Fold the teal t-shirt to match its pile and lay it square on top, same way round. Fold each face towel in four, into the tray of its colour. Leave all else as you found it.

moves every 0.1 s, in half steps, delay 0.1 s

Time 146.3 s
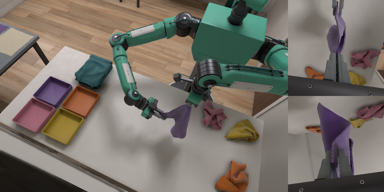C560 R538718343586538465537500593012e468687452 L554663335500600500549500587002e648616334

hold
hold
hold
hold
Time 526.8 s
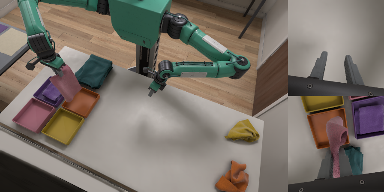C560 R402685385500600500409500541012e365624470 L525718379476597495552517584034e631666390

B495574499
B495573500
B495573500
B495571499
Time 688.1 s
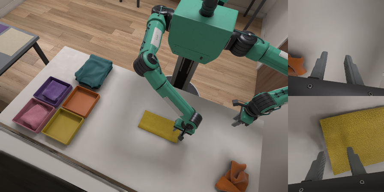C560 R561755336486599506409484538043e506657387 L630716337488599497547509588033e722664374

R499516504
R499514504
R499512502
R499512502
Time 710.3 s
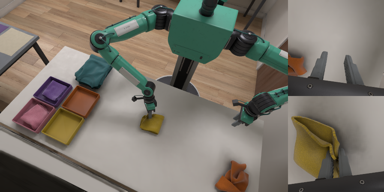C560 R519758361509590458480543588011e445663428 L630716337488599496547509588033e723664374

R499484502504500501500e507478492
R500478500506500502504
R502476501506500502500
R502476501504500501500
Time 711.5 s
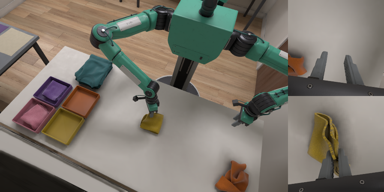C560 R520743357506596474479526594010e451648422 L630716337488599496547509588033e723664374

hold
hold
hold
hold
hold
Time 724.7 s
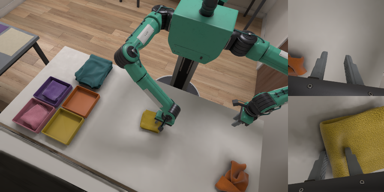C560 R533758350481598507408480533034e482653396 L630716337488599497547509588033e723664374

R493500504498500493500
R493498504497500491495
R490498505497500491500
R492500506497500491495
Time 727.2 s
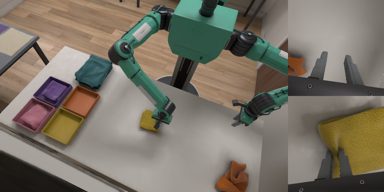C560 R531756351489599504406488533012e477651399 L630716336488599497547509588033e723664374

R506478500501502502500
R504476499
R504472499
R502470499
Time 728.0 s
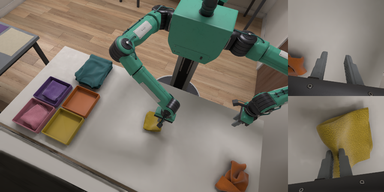C560 R534745349487599505407486535012e478645400 L630716337488599497547509588033e723664374

R501470498498502499500e503480503
R497468495499502498500
R493464494499502496500
R488462490497502495500
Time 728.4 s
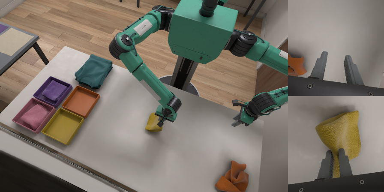C560 R533738348489599505407488536012e477641401 L630716337488599497547509588033e723664374

R488462490497502495500
R490464493497502495500
R490464493497502495500
R488462490497502495500
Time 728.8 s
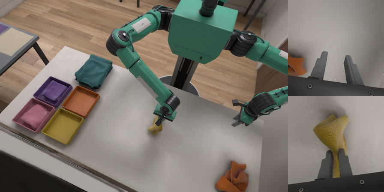C560 R531731346492600503408491537012e474638404 L630716337488599497547509588033e723664374

R488462490498502493500
R490464493498502493500
R488464492497502495500
R487468488497502495500
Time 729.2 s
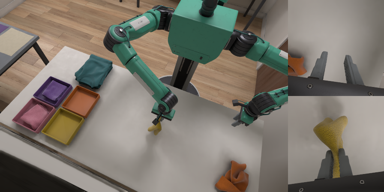C560 R529723343496600501408496538012e471636407 L630716337488599497547509588033e723664374

R484474485
R482480484499502498500
R482480484499502498500
R484478485499502498500e499496502
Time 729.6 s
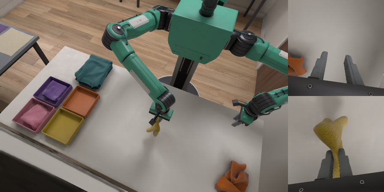C560 R526719340498600501408498540012e469636408 L630716337488599497547509588033e723664374

R483480487499502498500e499494502
R490486493
hold
hold
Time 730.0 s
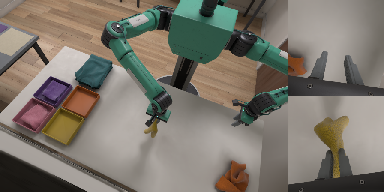C560 R523715337500600500409500541012e469635409 L630716337488599496547509588033e723664374

hold
hold
hold
hold
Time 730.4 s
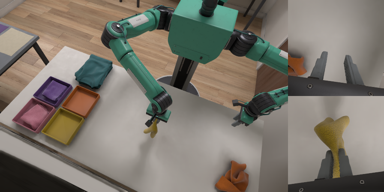C560 R523715337500600500409500541012e469635409 L630716337488599497547509588033e723664374

hold
hold
hold
hold
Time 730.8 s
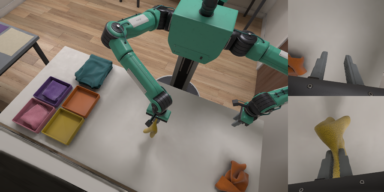C560 R523715337500600500409500541012e469635409 L630716337488599497547509588033e723664374

hold
hold
hold
hold
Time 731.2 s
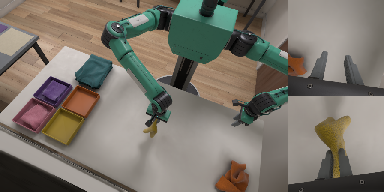C560 R523716337500600500409500541012e469635409 L630716337488599497547509588033e723664374

B500497500
B501489500
B503478500
R493500504499500498500 B504467500
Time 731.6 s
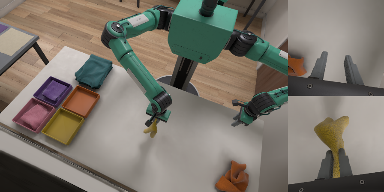C560 R520715338499600500409499540012e464635410 L627716338488599497547509588033e718664375

B505457500
B506449500
B507443500
B507438500
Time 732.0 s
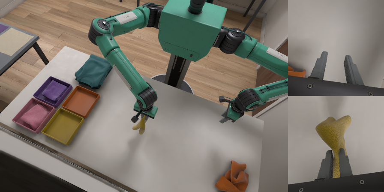C560 R502716344500600500409500540012e444635416 L609716343488599496548509588033e698664381

B508433500
B508431500
B508431500
B508433500
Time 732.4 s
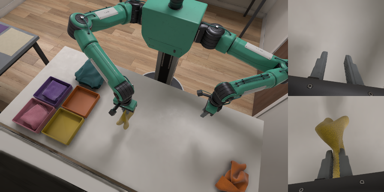C560 R475716352500600500409500540012e417635425 L582716351488599497547509588033e671664390

B508435500
B507440500
B506448500
B505456500
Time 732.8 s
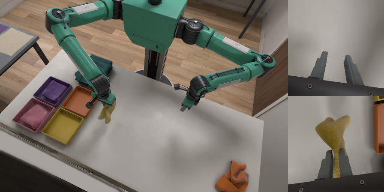C560 R447716361501600500409501540012e393635432 L554716360488599496547509588033e647664398

B504465500
B503474500
B502485500
hold
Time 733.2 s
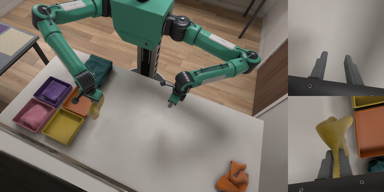C560 R436716364501600500409501540012e382635436 L543716364489599496547509588033e636664401

hold
hold
hold
hold
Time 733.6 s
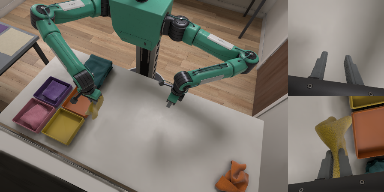C560 R437716364500600500408500540012e382635435 L544716363488599497547509588033e636664401

hold
hold
R492500483
R484502462
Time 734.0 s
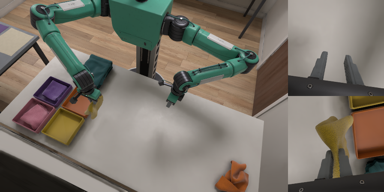C560 R436716364500600500409500540012e382635435 L543716363488599496547509588033e636664401

R479504452
R479504452
R480504454
R480504454
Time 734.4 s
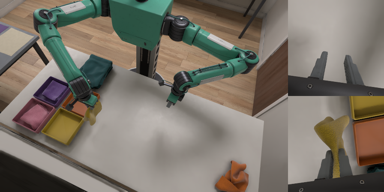C560 R432717353501600500409500540012e386640431 L543716363488599497547509588033e636664401

R478504454
R479504452
R479504452
R480504454
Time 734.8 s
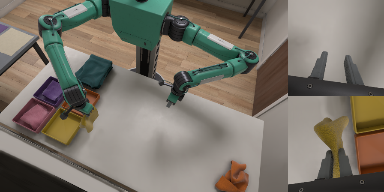C560 R428718343501600500409500540012e391645426 L543716363488599496547509588033e636664401

R480502454
R481504459
R488502476
R496498493
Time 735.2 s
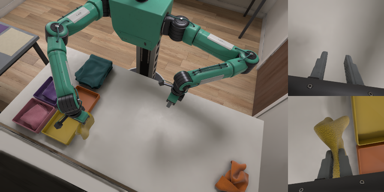C560 R424720333501600500409500540012e398650422 L543716363488599496547509588033e636664401

R498496501
hold
hold
hold
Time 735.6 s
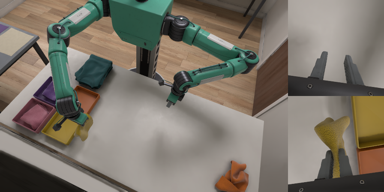C560 R424719332500600500409500540012e398650422 L543716364488599496547509588033e636664401

hold
hold
hold
hold
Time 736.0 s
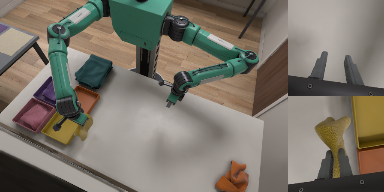C560 R424720332500600500409500540012e398650422 L543716363488599497547509588033e636664401

hold
hold
hold
hold
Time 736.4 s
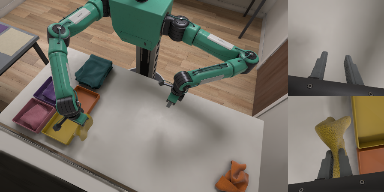C560 R424720332500600500409500540012e398650422 L543716363488599497547509588033e636664401

hold
hold
hold
hold
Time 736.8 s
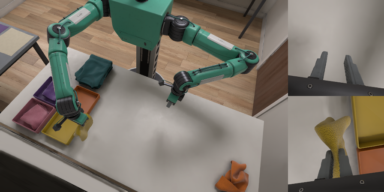C560 R424720332500600500409500540012e398650422 L543716363488599497547509588033e636664401

hold
hold
hold
hold
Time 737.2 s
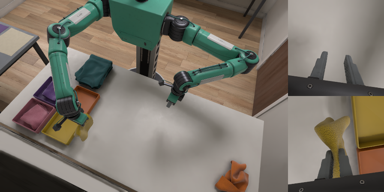C560 R424720332500600500409500540012e398650422 L543716363488599497547509588033e636664401

hold
hold
hold
hold
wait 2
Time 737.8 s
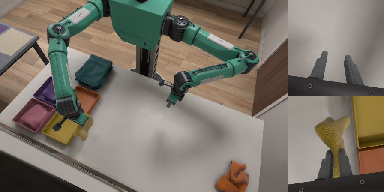C560 R424720332500600500409500540012e398650422 L543716363488599497547509588033e636664401

hold
R493510496
R486524485
R481532480
R482530482
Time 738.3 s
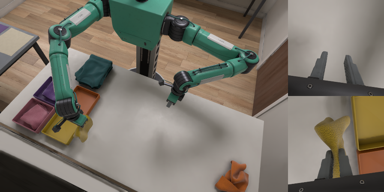C560 R422723330501600500409500540012e401654420 L543716363488599496547509588033e636664401

R481524494497500497500
R479520506495500494500
R475518513496500493500
R475518513497500491500
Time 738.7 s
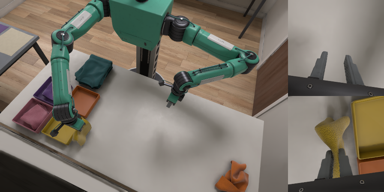C560 R418729329503600498409503540012e398657421 L543716363488599497547509588033e636664401

R480518513495500490500e474510511
R478518512495500490500
R475512515497500491500
R475508515497500491500
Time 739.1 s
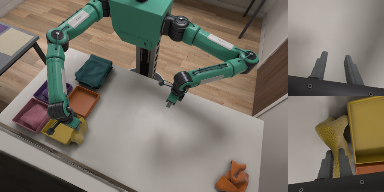C560 R413733331511599495409512540012e391659424 L543716363488599497547509588033e636664401

R473506515497500491500
R473506515497500491500
R473506515497500491500
R470504516497500491500
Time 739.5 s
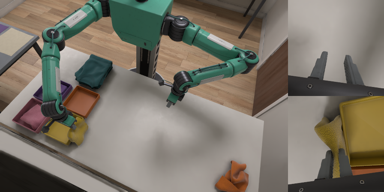C560 R408735333516598493410518540012e384661428 L543716363488599496547509588033e636664401

R473504515497500491500
R473506515494500492500
R472506517494500492500
R470506516497500491500
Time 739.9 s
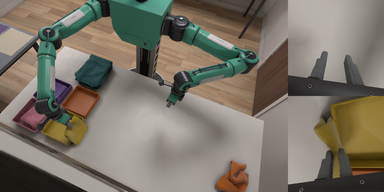C560 R402736336522597490411524539012e378663433 L543716363488599497547509588033e636664401

R468506516497500491500
R468506516497500491500
R470506516497500491500
R470506516497500491500
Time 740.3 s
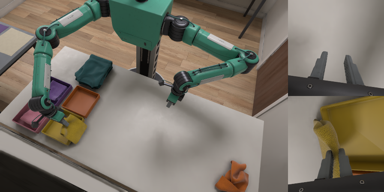C560 R395738339529595487413532538012e373666437 L543716363488599497547509588033e636664401

R470506516496500493500
R471506514496500493500
R482504511
R494500507499500498500
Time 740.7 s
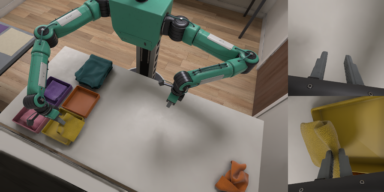C560 R390739341534593485415537537012e369668441 L543716363488599496547509588033e636664401

hold
hold
hold
hold
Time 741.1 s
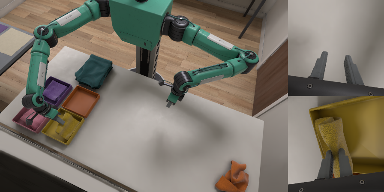C560 R389739341534593485415537537012e369668441 L543716363488599497547509588033e636664401

hold
R489502507499500498500
R480506511497500495500
R475510513498500493500
R475510513498500493500
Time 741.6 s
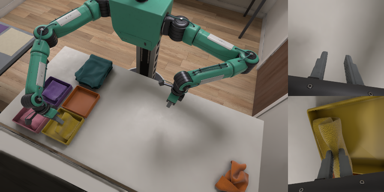C560 R387740342536592484416539537012e368670443 L543716363488599497547509588033e636664401

R475510513497502495500
R475508513495500494500
R477508514497500495500e496506507
R477510514497500495500
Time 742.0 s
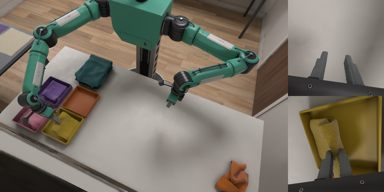C560 R382743345540590482418544536012e365672446 L543716363488599496547509588033e636664401

R483510509497500495500
R488514507497500495500
R491516508497500495500
R489516507497500495500
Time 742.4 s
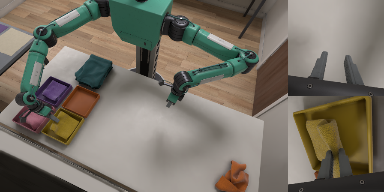C560 R378746346543588481419547535012e364675447 L543716363488599497547509588033e636664401

R489514507497500495500
R492514506499500496500
R496516505
R501516502
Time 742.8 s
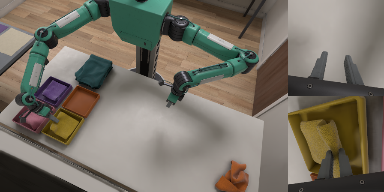C560 R376749347546587480421550535012e365678448 L543716363488599496547509588033e636664401

R504516501
R506514500
R506516500e512524495
R504514501e511526493
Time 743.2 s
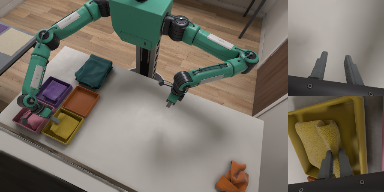C560 R377753347546587480421550535012e366680447 L543716363488599496547509588033e636664401

R501510502
hold
hold
R499500504500500500510
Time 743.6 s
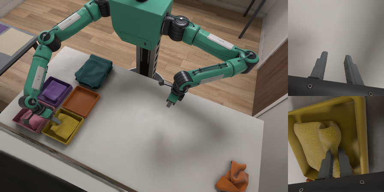C560 R378754346546586480421550535012e366682447 L543716364488599496547509588033e636664401

R499498504500500500512
R496496505501500502500
R497494503501500504500
R497490503501500504500
